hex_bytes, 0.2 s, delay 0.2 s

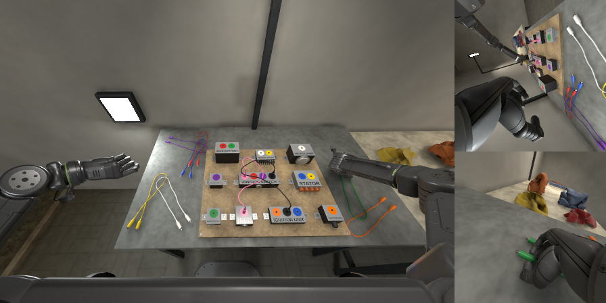R 543 635 412, 4 92 40, 99 0 -10, 7, tips 15 26 90, 15 54 91, 5 36 63, -8 34 56, -18 33 50. L -318 403 290, 16 50 85, -98 0 19, 23, tips 14 -15 90, 13 -64 91, 5 -37 62, -8 -34 56, -18 -33 50. Base. Head 0 50. Camera 621, 0 77 64, 100 0 0

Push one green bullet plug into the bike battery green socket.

800802805800800800EA2800800800800800800800800800800800800800800800800800800800800800B5C800800800800800800800800800800800800800800800800800800800800
